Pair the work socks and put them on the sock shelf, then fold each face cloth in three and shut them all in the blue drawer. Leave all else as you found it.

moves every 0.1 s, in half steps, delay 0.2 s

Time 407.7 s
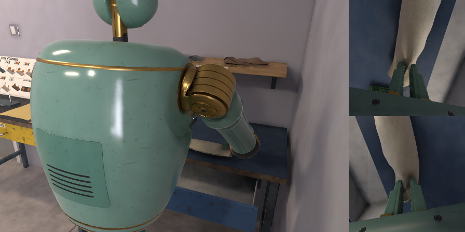C521 R559643511496600502539500592013e558600439 L519643529505600498461500408011e452586496

R499498496 L499500496
R493498477 L493498477
R490498456500498500500 L486498456498498500500
R488496446 L486496445
R488496446498498502500 L488494444
R490498446 L488496446
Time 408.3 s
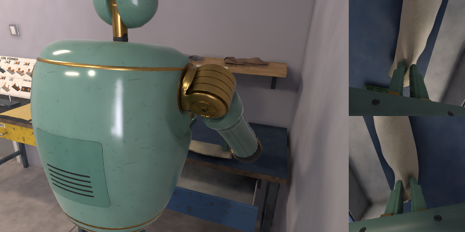C521 R558642506496600502539500592013e560602434 L517643525505600498461500408011e448590495

R488498446e513514453 L490498444498498502500
R488498444e511512453 L488498444
R490498444498498500500e515508454 L486496445
R490498446 L486494445
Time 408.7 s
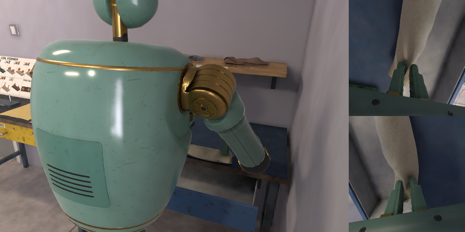C521 R556642496495600501538501593013e563605424 L515642514505600498462500408011e444597492

R487500448498498502500 L486498443498498502500
R485516449 L484518445
R484536455 L483538451
R489552466500500500497e468528459 L487554466
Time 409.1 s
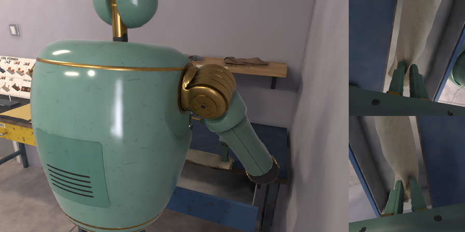C521 R553641483495600501537501593013e567607414 L512641500505600497463499407011e440602488

R493562479 L491560480
R496562487 L495560489
R497558492 L499558494
R499556494 L499558496
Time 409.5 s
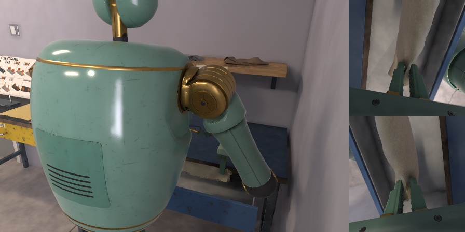C521 R550652475494600501536501593013e561612405 L509652492504600497463499407011e436607483

R499556494 L496558497
R497556493 L496558497
R497554495 L498558498
R498554498 L499556496
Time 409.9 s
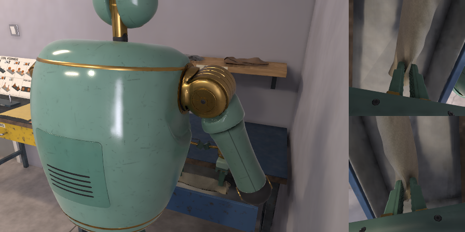C521 R550664474494600500536502593013e557614401 L509664491504600497463498407011e435609481

R498552498 L499550496
R499530496 L498530498
R500508498
hold
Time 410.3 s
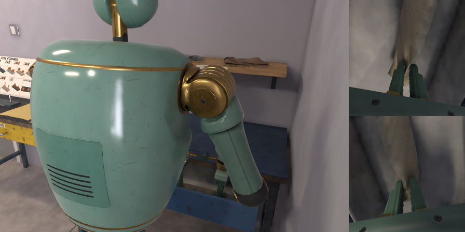C521 R550678473495600500536502593013e555615401 L508678490504600496463498407011e436610478

R500498500
hold
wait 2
R500510498e490504501 L500510500502500500500
R500522500500500498500 L502518502
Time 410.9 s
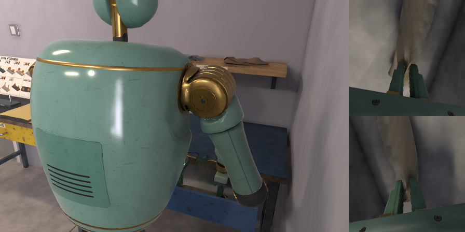C521 R550679473495600501536501593013e554615401 L508679490504600497463499407011e436610478

R500520502 L503516505
R501512506 L505512507
R501510508 L505510509
R503510508 L505508511
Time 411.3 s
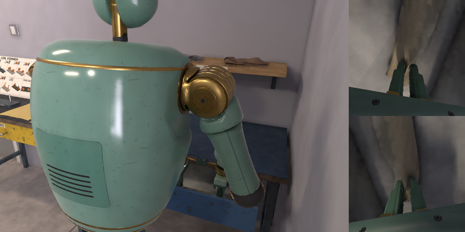C521 R550682473495600501536501593013e553616401 L509682491504600498463499407011e438610478

R503508508 L505508511
R503508508 L503510508
R501510506 L501510504
R498510502 L500508500
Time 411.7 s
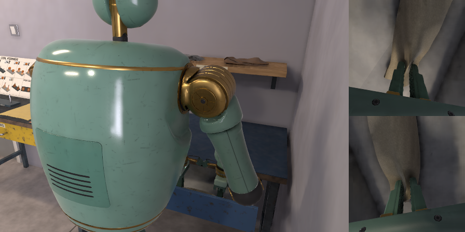C521 R550685475495600501536501593013e552616404 L510685493504600497463499407011e440608478

R497508495 L498508498
R497508493 L497508495
R497510492500500500497 L497508493
R497512492 L497510493
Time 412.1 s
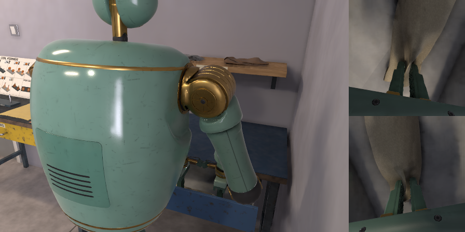C521 R550686476495600501536501593013e552616404 L510687494504600498463499407011e441608478

hold
L497506495500500500500
hold
hold
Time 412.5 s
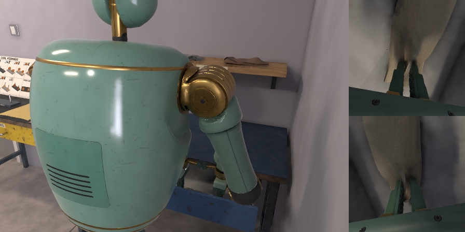C521 R550687475495600501536500593012e552616404 L510687493505600498463500407011e441608477

L498506500
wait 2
R499510496500500500506 L498506500500500500507
R501508494
R501504494 L498504498
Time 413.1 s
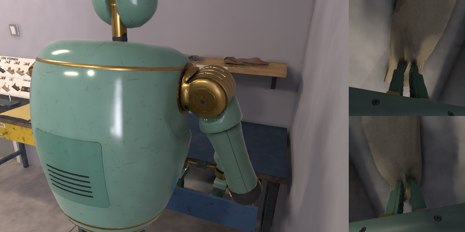C521 R550687475495600502537500593012e552616404 L510687493505600498463500407011e441609477

R501506496
R498508498498500500506 L498504500500500502506
R498506498
R499504496500498500507 L498502500500500500507
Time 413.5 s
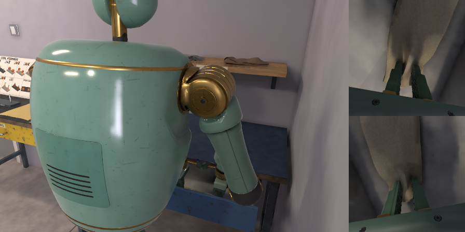C521 R550687475495600502537500593024e552616403 L510688492505600498463500407023e440609477

L498504500
R500504498500500500506 L498504500500500500506
R500504498
R500504498500500500506 L498502500500500500507
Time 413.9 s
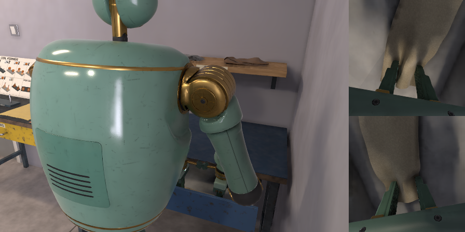C521 R550687475495600501536501593031e552616403 L510688492505600498463500407030e441609477

hold
R498502498500500498506 L500504500500500500506
hold
R498504498500500500507 L498502500502500502507
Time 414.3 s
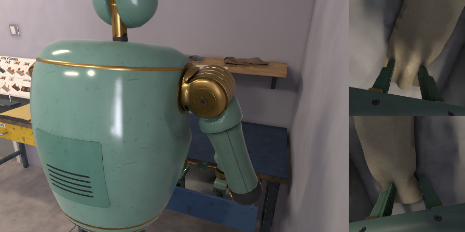C521 R550687475495600501536501593048e552616403 L510688492505600497463500407048e440609477

hold
R500504498 L498504500500500500500
hold
hold
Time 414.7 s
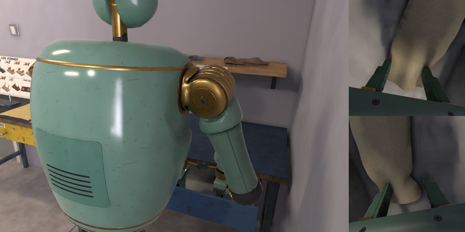C521 R550687475495600501537501593055e552616403 L510688492504600498463500407055e441609477

hold
R500494498 L498494498
R500484498 L498484498
R500480500 L498478498
R500476500 L498474500
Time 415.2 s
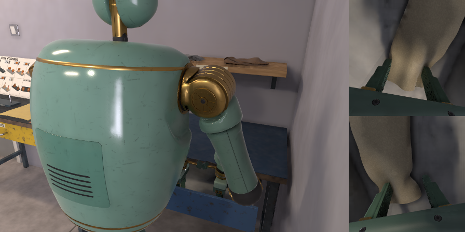C521 R550687474495600501537501593055e552616403 L510688492505600497463499407055e440609477

R500464500 L500466500
R502452498 L500458498
R502448498 L500452498
R500454498 L500452498
